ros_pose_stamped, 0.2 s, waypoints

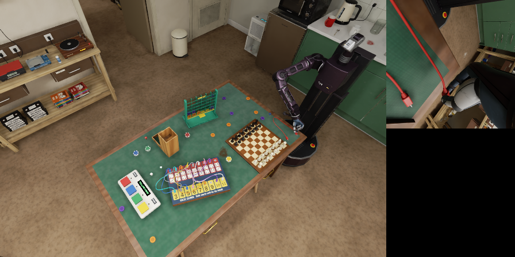R 416 89 60, 58 53 -62, -81 37 -45, 2, tips 13 28 104, 13 47 105, 6 38 53, -8 35 47, -18 35 43. Base. Camera 1661 387 1472, -35 -47 -81, -80 60 0
pose: {position: {x: 0.4160, y: 0.0885, z: 0.0605}, orientation: {x: -0.563, y: 0.703, z: 0.026, w: 0.434}}
gripper: {position: 0.0018}
thumb: {thumb_x: 0.0126, thumb_y: 0.0280, thumb_z: 0.1038}
index: {index_x: 0.0134, index_y: 0.0474, index_z: 0.1054}
middle: {middle_x: 0.0057, middle_y: 0.0375, middle_z: 0.0531}
ring: {ring_x: -0.0085, ring_y: 0.0351, ring_z: 0.0473}
little: {little_x: -0.0182, little_y: 0.0348, little_z: 0.0426}
base: {forward: 0.0000, left: 0.0000, turn_left: 0.000}

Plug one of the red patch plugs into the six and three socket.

pose: {position: {x: 0.4236, y: 0.0953, z: 0.0625}, orientation: {x: -0.546, y: 0.714, z: 0.035, w: 0.436}}
gripper: {position: 0.0002}
thumb: {thumb_x: 0.0136, thumb_y: 0.0407, thumb_z: 0.0992}
index: {index_x: 0.0155, index_y: 0.0336, index_z: 0.1000}
middle: {middle_x: 0.0056, middle_y: 0.0364, middle_z: 0.0542}
ring: {ring_x: -0.0086, ring_y: 0.0353, ring_z: 0.0472}
little: {little_x: -0.0176, little_y: 0.0339, little_z: 0.0434}
base: {forward: -0.0001, left: 0.0001, turn_left: 0.000}
